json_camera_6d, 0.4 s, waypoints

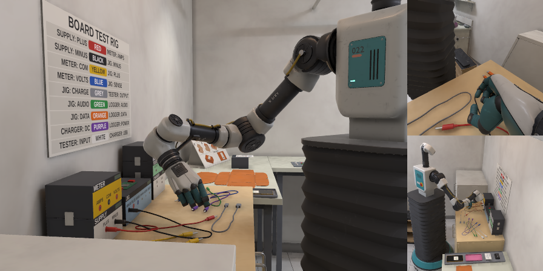R 1 193 932, 41 88 22, 35 7 -93, 7, tips 17 31 106, 18 63 108, 6 43 74, -10 40 66, -21 39 59. Base. Camera 1198, -1 -100 -8
{"arm": {"position": [0.001, 0.193, 0.932], "rotation": [0.838, -0.464, 0.286, 0.355, 0.065, -0.933], "gripper": 0.007, "thumb": [0.017, 0.031, 0.106], "index": [0.018, 0.063, 0.108], "middle": [0.006, 0.043, 0.074], "ring": [-0.010, 0.040, 0.066], "little": [-0.021, 0.039, 0.059]}, "base": [0.000, 0.000, 0.000]}

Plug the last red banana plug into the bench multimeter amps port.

{"arm": {"position": [0.001, 0.215, 0.984], "rotation": [0.798, -0.474, 0.373, 0.453, 0.063, -0.889], "gripper": 0.007, "thumb": [0.017, 0.031, 0.106], "index": [0.018, 0.063, 0.107], "middle": [0.006, 0.043, 0.075], "ring": [-0.010, 0.040, 0.066], "little": [-0.021, 0.039, 0.059]}, "base": [0.000, 0.000, 0.000]}
